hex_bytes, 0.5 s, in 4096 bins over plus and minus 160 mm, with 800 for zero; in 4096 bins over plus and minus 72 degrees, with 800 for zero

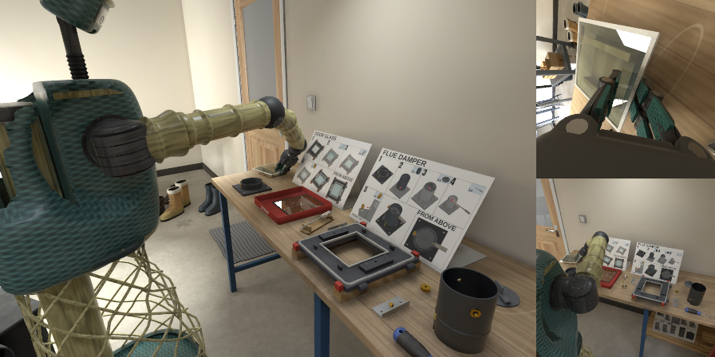R 44 530 1638, -40 76 52, 46 66 -60, 27. Base. Camera 568, -2 33 94, 100 6 0

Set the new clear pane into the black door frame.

805720700856803804FFF800800800
